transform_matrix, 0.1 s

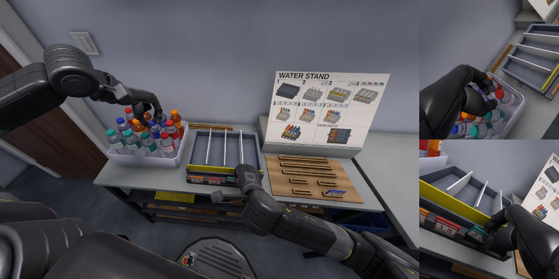R 366 18 80, 26 17 -95, 95 16 29, 0, tips 15 40 124, 24 54 125, 6 54 125, -10 43 56, -22 42 51. L 370 323 282, 0 0 -100, -98 20 0, 15, tips 15 -32 125, 24 -62 125, 7 -62 126, -10 -40 66, -21 -39 59. Base. Head 19 45. Camera 93 28 586, 63 23 -74, 32 -95 -2
right matrix: -0.197 0.945 0.260 0.366 0.973 0.156 0.169 0.018 0.119 0.286 -0.951 0.080; gripper: 0.000; thumb: 0.015 0.040 0.124; index: 0.024 0.054 0.125; middle: 0.006 0.054 0.125; ring: -0.010 0.043 0.056; little: -0.022 0.042 0.051
left matrix: -0.205 -0.979 -0.001 0.370 -0.979 0.205 -0.003 0.323 0.003 0.000 -1.000 0.282; gripper: 0.015; thumb: 0.015 -0.032 0.125; index: 0.024 -0.062 0.125; middle: 0.007 -0.062 0.126; ring: -0.010 -0.040 0.066; little: -0.021 -0.039 0.059
base: 0.000 0.000 0.000
head: 0.326 0.783

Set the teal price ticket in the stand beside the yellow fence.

right matrix: -0.200 0.936 0.290 0.366 0.974 0.158 0.160 0.018 0.104 0.315 -0.943 0.077; thumb: 0.017 0.053 0.119; index: 0.022 0.046 0.122; middle: 0.005 0.048 0.122; ring: -0.011 0.042 0.056; little: -0.021 0.041 0.052
left matrix: -0.205 -0.979 -0.001 0.369 -0.979 0.205 -0.002 0.323 0.002 0.001 -1.000 0.282; middle: 0.006 -0.062 0.126; little: -0.022 -0.039 0.059
